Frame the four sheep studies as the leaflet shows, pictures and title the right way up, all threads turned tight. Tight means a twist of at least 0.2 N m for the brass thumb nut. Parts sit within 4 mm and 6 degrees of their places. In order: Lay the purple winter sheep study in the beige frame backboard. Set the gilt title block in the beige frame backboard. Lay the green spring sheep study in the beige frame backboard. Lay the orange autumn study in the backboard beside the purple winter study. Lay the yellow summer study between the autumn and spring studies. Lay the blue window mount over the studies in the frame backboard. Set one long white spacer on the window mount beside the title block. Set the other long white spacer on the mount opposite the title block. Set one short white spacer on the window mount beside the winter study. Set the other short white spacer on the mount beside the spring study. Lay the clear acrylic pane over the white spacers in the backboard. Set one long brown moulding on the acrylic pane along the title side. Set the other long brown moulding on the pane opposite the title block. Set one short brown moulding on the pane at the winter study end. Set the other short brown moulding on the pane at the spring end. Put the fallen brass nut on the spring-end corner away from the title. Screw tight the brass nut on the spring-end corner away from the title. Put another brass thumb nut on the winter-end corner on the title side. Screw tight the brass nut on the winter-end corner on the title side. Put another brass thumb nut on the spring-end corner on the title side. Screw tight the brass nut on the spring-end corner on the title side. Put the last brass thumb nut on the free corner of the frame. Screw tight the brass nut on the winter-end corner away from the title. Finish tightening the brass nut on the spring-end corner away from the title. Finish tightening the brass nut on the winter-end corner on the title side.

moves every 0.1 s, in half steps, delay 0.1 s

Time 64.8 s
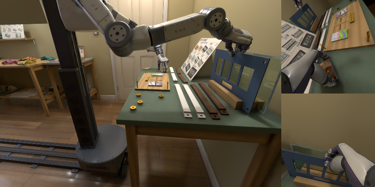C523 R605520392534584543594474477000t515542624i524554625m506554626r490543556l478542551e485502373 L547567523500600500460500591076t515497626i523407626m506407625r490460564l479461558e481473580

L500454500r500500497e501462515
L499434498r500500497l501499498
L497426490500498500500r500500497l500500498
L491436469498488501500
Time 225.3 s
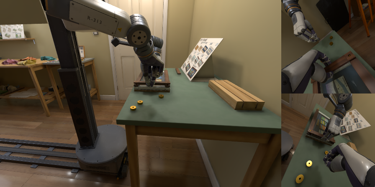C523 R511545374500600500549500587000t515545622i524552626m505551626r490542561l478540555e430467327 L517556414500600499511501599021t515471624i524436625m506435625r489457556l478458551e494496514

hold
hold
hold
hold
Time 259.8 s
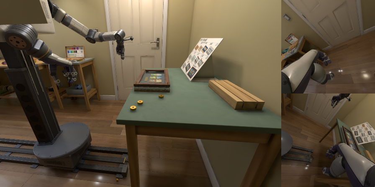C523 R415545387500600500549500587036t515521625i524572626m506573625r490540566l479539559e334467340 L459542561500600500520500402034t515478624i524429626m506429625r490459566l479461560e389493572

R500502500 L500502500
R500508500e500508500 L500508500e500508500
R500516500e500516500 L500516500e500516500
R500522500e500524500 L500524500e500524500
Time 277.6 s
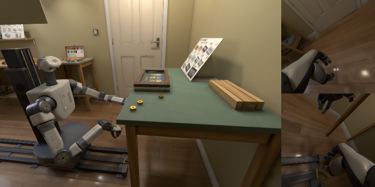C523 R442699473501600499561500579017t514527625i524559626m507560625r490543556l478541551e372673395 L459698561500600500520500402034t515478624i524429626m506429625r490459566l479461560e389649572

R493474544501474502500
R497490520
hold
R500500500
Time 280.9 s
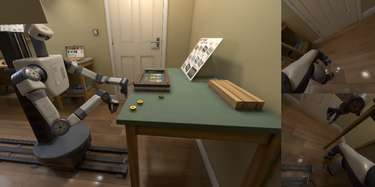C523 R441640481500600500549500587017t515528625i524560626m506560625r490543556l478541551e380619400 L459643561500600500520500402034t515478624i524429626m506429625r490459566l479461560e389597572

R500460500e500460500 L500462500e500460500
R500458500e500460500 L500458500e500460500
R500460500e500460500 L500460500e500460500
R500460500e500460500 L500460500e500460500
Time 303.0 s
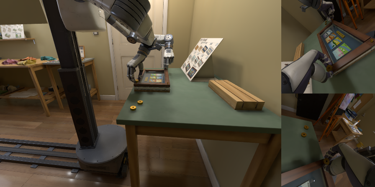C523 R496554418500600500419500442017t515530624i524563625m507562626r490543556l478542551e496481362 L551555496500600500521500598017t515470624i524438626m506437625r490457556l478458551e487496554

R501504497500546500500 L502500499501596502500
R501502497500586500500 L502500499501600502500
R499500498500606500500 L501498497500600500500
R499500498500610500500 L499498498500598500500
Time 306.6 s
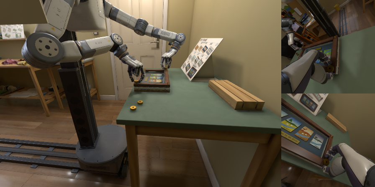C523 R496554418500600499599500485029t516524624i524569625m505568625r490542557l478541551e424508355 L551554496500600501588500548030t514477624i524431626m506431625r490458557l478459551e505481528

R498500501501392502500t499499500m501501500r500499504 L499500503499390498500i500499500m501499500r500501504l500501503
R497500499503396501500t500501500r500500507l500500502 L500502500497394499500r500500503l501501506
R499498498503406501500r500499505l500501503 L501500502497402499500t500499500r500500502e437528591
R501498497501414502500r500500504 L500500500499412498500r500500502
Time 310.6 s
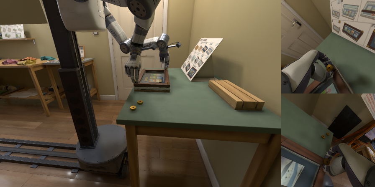C523 R496554418500600500477500403018t515529624i524562625m506562626r490540564l479539557e508471373 L551555496500600500469500405018t516470624i524437625m506437625r490460564l479461557e476514520

R501500497500574500500i498490497m499489496r500500497l500500498 L499500498500576500500i499507498m500506498r500500497
R499500498500600500500t502519494l501501498 L499500498500602500500l500500498e467508607
R499500498500606500500t502520494r500500497l501501498 L499500498498608501500t501486496m500507497r500500497l500500498
R499500498500608500500r500500497l500501498 L499502498498610501500t501484495i498508497m500508497l500500498
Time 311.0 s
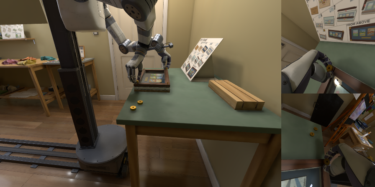C523 R496554418500600499429500429017t515529624i523562625m506562626r490540561l479540555e504473368 L551555496500600501423500436019t515471624i524437625m506437625r490460561l479461555e472516533

R499500498502608499500e458498441 L499500498498610501500t501482494i498509497m500509496r500499497l500499498e485468611
R499500498502608499500r500501497l500500498 L499500498498608501500
R500500500502606499500 L499500498498608501500l500499499
R501500497500602500500l500501498 L499500498498604501500r499499499l500499499
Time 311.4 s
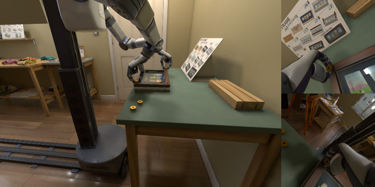C523 R496554418500600499400500501017t515529624i523562625m506562626r490541558l479541552e495473356 L551555496499600501401499511018t514470624i523437625m506437625r490459558l479460552e469510556

R501500497502596499500 L499500498498598501500
R499500498502592499500m500490495r499501499e440482445 L499500498496592502500
R499500498502588499500 L500500500496588502500t503483494r500499499l500499499
R499500498502584499500 L500502500498584501500e547454503
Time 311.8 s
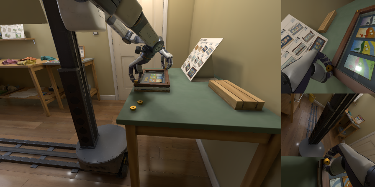C523 R496554418500600499424500565017t514530624i523562625m506562626r490542556l478542551e482471343 L551555496500600501432499574018t514470624i523438625m506437625r490459557l478459552e475497568

R499500498501584497500 L500500500498586501500
R501500497499586498500 L499500498498588501500
R499500498502586499500 L499500498498588501500
R499500498501578497500 L499498498498582501500
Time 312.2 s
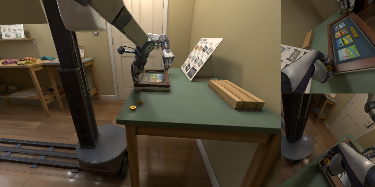C523 R496555418499600499477501597017t514530624i524562626m506563626r490542556l478542551e470467335 L551555496500600500489500599018t515470624i523438625m506437625r490458556l478458551e484490565

R499500498499570498500e450500481 L499500498500572500500
R499500498499568498500e444512484 L499500498500570500500
R499500498501568497500e443520489 L499498498501568502500
R499500498501566497500t504519493i498489496m500489495r500501500 L499498498503568501500
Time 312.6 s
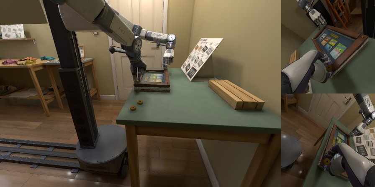C523 R496555418500600499529501596017t515530624i524562626m506563625r490542556l478542551e459467330 L551555496500600499542501591018t515471624i523438625m506437625r490458556l478458551e494488553

R499500498500566500500e452528498 L499500498502568499500
R499500498500572500500 L499500498500574500500
R497500499499580498500 L499498498502582499500
R498500501499588498500t501519494 L499498498502590499500
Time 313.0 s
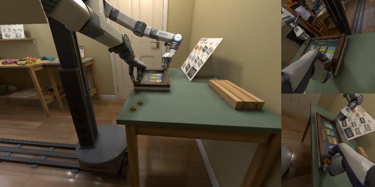C523 R496555418499600500573501569017t516530624i524563625m507562625r490543556l478542551e449473330 L551555496500600499582501557018t515471624i523438625m506438625r490458556l478458551e502483537

R500498500499598498500 L499500498503600501500
R500498500499606498500 L499498498503590501500t501481494m500507497r500499499
R500498500499608498500e459620582 L499498498503552501500
R499498503499608498500 L500498500
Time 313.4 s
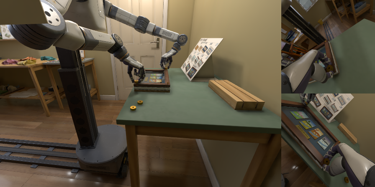C523 R496555417500600501600500503018t516529624i524562625m507562625r490543556l478542551e439491338 L551555496499600499600501497018t516471624i523438625m506438625r490458556l478458551e506478516

R499498503497608499500
R499498503498592501500e482592613 Lt500483495i499508498m500506498
R499498503498550501500 Lt500487497i499506499m500504499
hold
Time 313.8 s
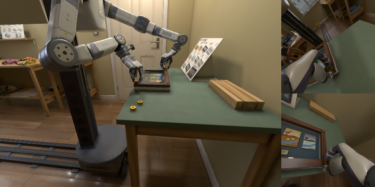C523 R496555417500600500578500437018t515529624i523562625m507562625r490543556l478542551e432513360 L551555496499600500600501494019t515471624i524437625m506437625r490457556l478458551e506478514

Li499506498
Lm500506498
hold
Ri499491497m499490496
R499496503
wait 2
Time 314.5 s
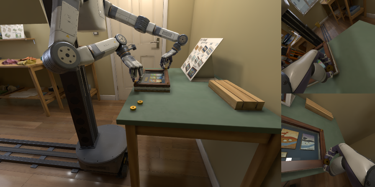C523 R496554417500600500577500436017t515530624i524562625m506562625r490543556l478542551e433515363 L551555496499600500600501494019t515471624i524437625m506437625r490457556l478458551e506478514

R499498503500496500500t503517495i498492498m500491497 L500500500499494498500t500489497i499506498m500505498
R499496503500484500500t501507498i499497499m500496499 L500500500499482498500t500496499i500502499m500502499
R499494503500446500500t500499500i500501500m500501500 L498498501500448500500t500501500i500499500m500499500e501502549
R501494502500410500500t499497500i500502500m500502500 L500496500500414500500t501503500i500497500m500497500
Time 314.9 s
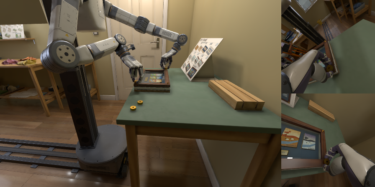C523 R496554418500600499583500444019t515530624i524563626m506563626r490543556l478542551e433514362 L551555496500600500600500505020t515471624i524437625m506437625r490457555l478458551e506478516

R501494502500394500500t500495500i500504500m500504499e534386383 L500498500500396500500t501504500i500495500m500495500
R498498501500392500500t500493500i500508500m500508499r500499502l500500502 L499500503499392498500t501507500i499492500m500493500r500501504l500501503
R497500499501390502500t500494500r500498506l500499503 L499500503499390498500t500505500i500494500
R497500499501394502500t500497500i500504500m500504500r500499505l501498506 L499498503497392499500t500502500i500497500r500502507l501502506e440532619
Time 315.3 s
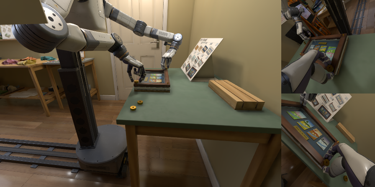C523 R496554418500600498598500518031t515523624i524569625m506569625r490542557l478542552e439493340 L551554496500600501570499572032t515477624i524430625m506431625r490458557l478459552e502482538

R500500496501404502500t500501500r500499503 L500498500497402499500r500501504l500501503
R500500496503416501500t500501500r500500502l500500503 L500500500497416499500l500500503
R501500497503422501500r500500502l500500502 L500500500499422498500r500500502l500500502
R503500496501430502500r500500502l500500502 L500500500499428498500r500500502
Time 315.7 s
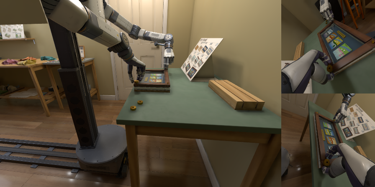C523 R495554418500600499565501576034t515522624i524571625m506572625r490541562l478540557e448474330 L551554496499600501508499600034t515478624i524428625m506429626r490459562l478460557e491488558

R504500498501434502500r500500502 L500500500499434498500r500500502
R504502498501436502500r500500502 L498502501499436498500r500500502l501500501
R502502499501434502500l500499501e543492509 L498502501499434498500
R500500500500430500500 L500500500500432500500
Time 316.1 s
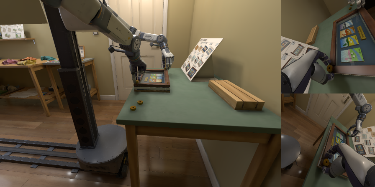C523 R496554418500600499521501598034t515522624i524571625m506571625r490541565l478540559e457468330 L551554496500600501460499591034t515478624i524428625m506429626r490459565l479460558e482489568

R500498500500426500500r500499501 L499500498500428500500l500501501
R500500500501422502500 L499500498500424500500
R501500502501418502500 L499500498499418498500
R501500502501410502500 L502500499499410498500
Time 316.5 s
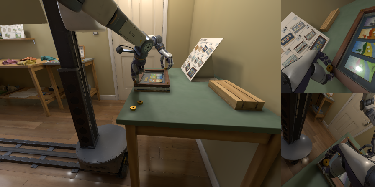C523 R495554418501600500466501594034t515522624i524571625m506571625r490540566l478539560e465470334 L551554496499600500418499557034t515478624i524428625m506429626r490459566l479461559e477493570

R500500500498402501500e570526549 L502500499502400499500
R502500499498392501500 L502500499502392499500
R502502499498392501500 L502500499502392499500
R500502500498390501500 L500502500502390499500
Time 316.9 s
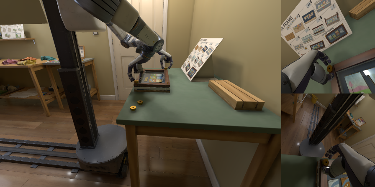C523 R496553418500600500412500547034t515522624i524571625m506571625r490540566l478539560e479476343 L551554496500600499401500487034t515478624i524428625m506429626r490459566l479461559e472506559

R500500500498390501500e571506567 L498500501503390501500
R502500499497390499500 L497502499501390502500
R502502499497390499500e559496562 L499504498501390502500e533502386
R501502502497390499500 L496506497504408503500
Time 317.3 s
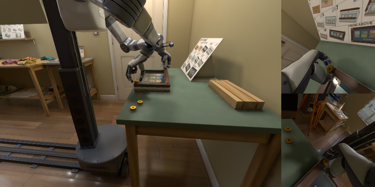C523 R495553418500600501405500469034t515522624i524571625m506571625r490540566l478539560e493478356 L551554496501600499440499420034t515478624i524428625m506429626r490459566l479461559e474513536

R503500501497390499500e554478560 L497504499504448503500
R501500502499390498500e562452563 L497502499
R501502502499390498500e553454558
R498504501498408501500
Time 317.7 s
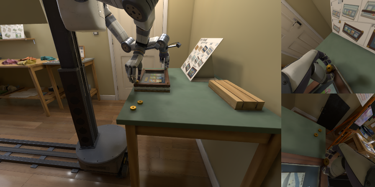C523 R496554418500600500458500409034t515522624i524571625m506571625r490540566l478539560e505473369 L551555496500600500470500405034t515478624i524428625m506429626r490459566l479461559e478512524

R500504500498450501500
hold
hold
hold
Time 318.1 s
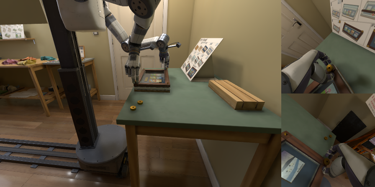C523 R496554418500600499490499401034t515522624i524571625m506571625r490540566l478539560e509470374 L551555496500600500469500405034t515478624i524428625m506429626r490459566l479461559e478512524

R498500501
hold
hold
R499502498
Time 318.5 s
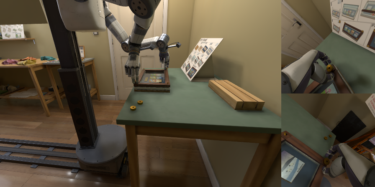C523 R496554418500600499489499401034t515522624i524571625m506571625r490540566l478539560e509470374 L551555496500600500469500405034t515478624i524428625m506429626r490459566l479461559e479512524

hold
hold
hold
Rt500505500i500495500m500495500 Lt500495500i500505500m500506500
hold
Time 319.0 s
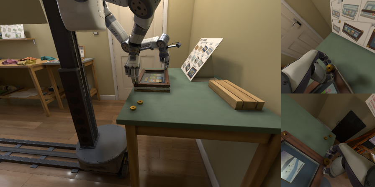C523 R495555418500600499489499401034t515522624i524571625m506571625r490540566l478539560e509470374 L551555496500600500469500405034t515478624i524429625m506429626r490459566l479461559e479512524

Rt500505500i500494500m500495500 Li500505500m500506500
Rt500504500i500494500m500495500 Lt500496500i500505500m500506500
Rt500504500i500494500m500495500 Lt499496500i500505500m500506500
Rt500504500i500499500m500495500 Li500505500m500501499
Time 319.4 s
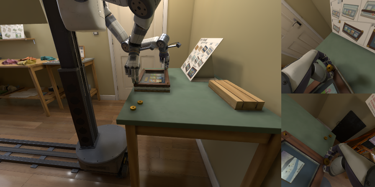C523 R495555418500600499489499401022t515528624i524564626m506565625r490540566l478539560e509470374 L551555496500600500469500405022t516472624i524435625m507436626r490459566l479461559e479512524

Rt500501500i499497500m500499500 Lt500499500i499501500m500503499
Rt500507498i499494498m500497498r500500499 Lt501491497i499504498m499506497r500500499l500500499
Rt501514496i499491497m500494497r500500497l501501497 Lt501486496i498506498m499509497r500500497l501500497
Rt501515496i499491497 Li499507498
R500500500500516500500t502515496i498491498m500493498r500500497 L500500500500516500500r500500497l501499497
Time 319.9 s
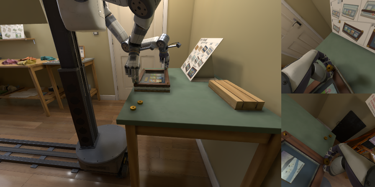C523 R495555418500600499489499401019t515529624i524563626m506563625r490540564l479539558e509470374 L551555496500600500469500405019t515470624i524437625m506437625r490460564l479461558e479512524

R500500500500558500500r500500497l501501498 L500500500500558500500r500500497l501499497
R497500499500594500500l501500498 L500500500500594500500i499507498
R497500499502608499500t502516495i498491497m499493497r500500497l500500498 L500500500500606500500t501487496r500500497l500500498e474494615
R500502500502610499500t502518494i498490496m499492496r500500497l500500498 L500500500498610501500t501486496l500500498
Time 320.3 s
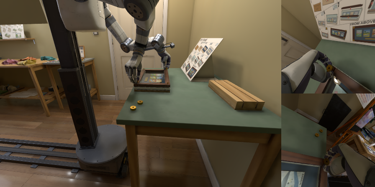C523 R495555418500600499444500417018t515529625i524562626m507562625r490540561l479540555e506472370 L551555496500600501429500430018t516471624i524437625m506438625r490460560l479460554e475513534

R500502500500608500500t502520493i498489496l500500498e463502445 L500500500498608501500t501484495i499508498m500508497r500499497l500500498
R499500498500610500500t502521493r500501497l500501498 L500500500498610501500t501482494i499509497m500509496l500499498
R499500498502610499500l500501498 L500500500498610501500t500481494m500510496
R497500499502606499500 L500500500498606501500r499499499e514436579
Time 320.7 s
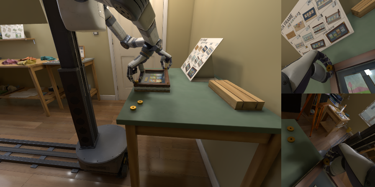C523 R495555418500600499401500485018t515529624i524562626m506561625r490540558l479540553e498473359 L551555496499600501400499504017t516470624i524438625m506438625r490459557l479460552e472507557

R497500499502596499500 L499502498498598501500r499499499l500499499
R497500499502590499500r499502499l500501499e444484444 L498502501496590502500
R497500499502584499500 L498500501496584502500
R497500499502580499500 L500500500498580501500
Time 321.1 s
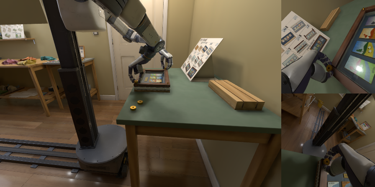C523 R496555418500600499415500553018t514529624i524562626m506562625r490542556l478542551e485472346 L551555496500600501427499568017t515470624i524438625m506438625r490458557l478458551e476494570

R497500499502578499500 L500500500500578500500
R497500499501582497500 L500500500501582502500
R497500499501584497500 L500500500499586503500
R497500499501582497500 L500500500498584501500
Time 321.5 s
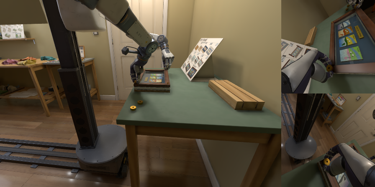C523 R496555418500600499461501592018t514529624i524562626m506562625r490542556l478542551e473469337 L551555496500600501478499597017t515470624i524438625m506438625r490458556l478458551e484487568

R497500499499574498500 L500500500498576501500
R497500499499570498500 L500500500500572500500
R496500500502568499500t505520494m500491497e453504484 L500500500500568500500e546482440
R496500500502564499500e446518487 L500500500500566500500
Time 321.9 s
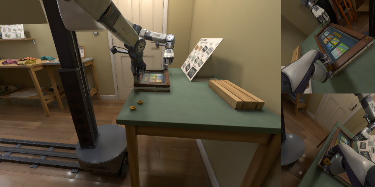C523 R496555417499600499516501599018t514530624i524562626m506562625r490542556l478542551e463465331 L551555496500600500533500594017t515470624i524438625m506438625r490458556l478458551e493487556

R496500500499562498500 L500500500500564500500
R496500500499562498500 L500498500503562501500
R496500502499566498500 L500500500503568501500t501483495m500509497r500499499e535472419
R496500502499572498500 L500500500500572500500t501484495i498507498m500508497
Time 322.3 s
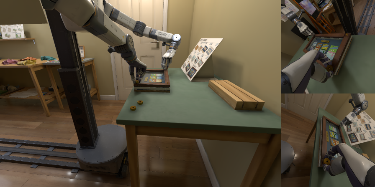C523 R496555417499600500559501581018t515530624i524563626m506563625r490542556l478542551e453469330 L551555496500600500572500569017t515470624i524438625m506438625r490458556l478458551e501483542

R496500502499580498500e456560516 L500498500500580500500
R496500502498592496500 L500500500502590499500i498508497m500509496
R497500504498604496500 L500500500502596499500t501481494i499510497m500510496
R499500503499610498500 L500498500501564502500
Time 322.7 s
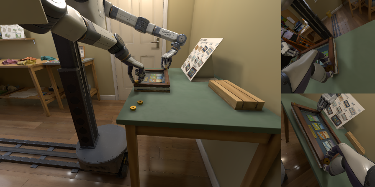C523 R496555417500600500595500530017t516530624i524563626m506563625r490542556l478542551e445481333 L551555496500600500599500514018t516470624i523437625m506438625r490457556l478458551e506478522

R499498503499610498500e466624592 L500498500501524502500
R499498503497610499500 Lt500484495i498508498m500508497
R499498503497604499500 Lt499487496i498506498m500506497
R497498504497566499500t501520493i498488496
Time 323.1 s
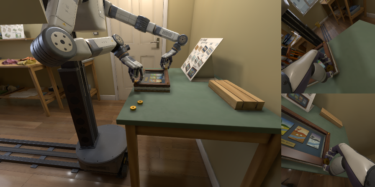C523 R495555417500600501588500452018t516530624i524563626m506562625r490542556l478542551e437506350 L551555496499600500600501494018t516470624i524438625m506438626r490457556l478458551e507477514

R499498503498526501500
hold
R498498501
Rt501515495i499491497m500493497 Lt500490497i499505498m500505498
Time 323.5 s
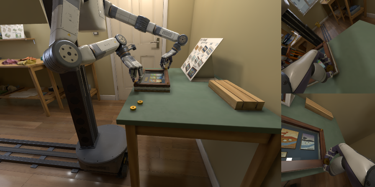C523 R495555417500600500577500436017t516530624i524563626m506562625r490542556l478542551e435514361 L551555496499600500600501495018t515471624i524437625m506438625r490457556l478458551e507477514

R499498503500494500500t500505499i500497499m500498499e507494492 L500500500500496500500t500497499i500502499m500502499
R501498502500482500500t500499500i500501500m500501500e510484479 L500498500499484498500t500501500i500499500m500499500
R501498502500448500500t500496500i499503500m500503500 L500498500501448497500t500503500i500497500m500497500
R501496502500412500500t500495500i499505500m500505500e522412403 L500496500500412500500t500505500i500495500m500495500
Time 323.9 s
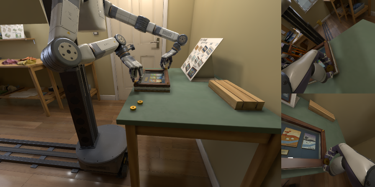C523 R496555418500600500583500444020t516528624i524564626m506563626r490542556l478542551e436513359 L551555496500600500600500504021t515472624i524436625m506436626r490457556l478458551e507477516

R500496500500394500500t499492500i499509500m500509500r500500503l501498502 L500498500500396500500t500507500i500492500m500491499r500502504l500501504e482518617
R500498500500390500500t499495500i500506500r500499504l500499502 L500500500499392498500t500504500i500494500m500493499r500501504l500501503
R498498501501390502500t500498500m500504500r500498507l501498506 L498500501497390499500i500497500m500497500r500502507l501502506
R497498499501392502500r500500504l500499503 L499498503497392499500l500500503e443524622
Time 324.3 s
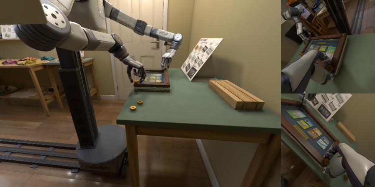C523 R496554418500600499598500518035t515522624i523572626m506572626r490542559l478541553e442492339 L551554496500600501569499572035t515478624i524429625m506428625r490459559l478459554e503481538

R499498498503404501500i500499500m500499500r500500504l501498503 L498500501497404499500r500500504l500500503
R501498497503416501500r500500502l501499503 L499500498497416499500r500500502l500500502
R501500497503426501500r500500502l501500503 L499500498497426499500r500500502
R504500498502432499500r500500502l500500502 L500500500499432498500
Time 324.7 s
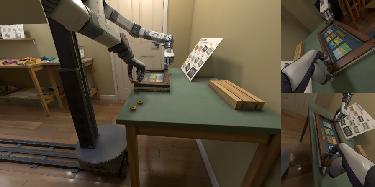C523 R495554418499600499566501575034t515522624i524571626m506572626r490541564l479538558e449473330 L551554496499600501509499600035t515478624i524429625m506429625r490459564l478460558e492485559

R504500500502436499500 L500502500499436498500r500500502l500500501e469494545
R502500499500436500500r500499501l500500501e545476504 L500500500499438498500r500500501
R502500499500436500500 L497500499500436500500e473502530
R502500499501432502500 L497502499500432500500l501501501
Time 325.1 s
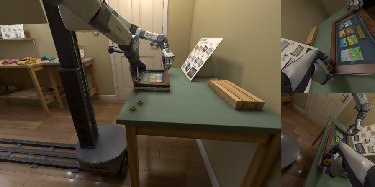C523 R495554417501600499524501597034t515522624i523571626m506572626r490541566l478539559e457467330 L551554496500600501462499593035t515478624i524429625m506429625r490460566l478460559e486484569

R501498502501430502500 L499502498500430500500
R499498503501426502500 L499500498500428500500
R501500502501420502500 L499500498499422498500
R500500500501416502500 L502500499499416498500
